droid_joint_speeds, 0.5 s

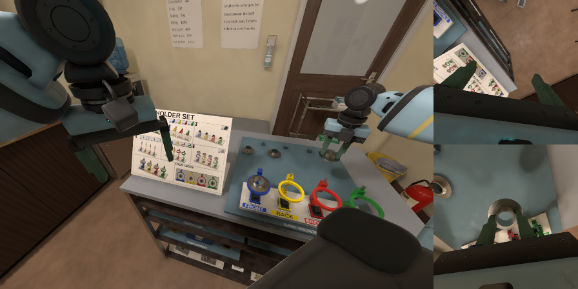R joints 78 97 -49 96 95 -96 -122, 357 -607 1016, -1 1 -100, -84 -55 0, 38. L joints 123 9 -66 91 101 -115 86, 432 5 1161, 0 0 -100, 0 100 0, 110. Torso joints 432. Base. Camera 178 -40 1358, 72 -37 -59, -45 -89 0

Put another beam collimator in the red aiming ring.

[0.23, 0.34, -0.09, 0.85, 0.29, 0.01, -0.12, 0.73, 0.00, 0.00, 0.00, 0.00, 0.00, 0.00, 0.00, 0.00, 0.000, 0.000, 0.000, 0.000]
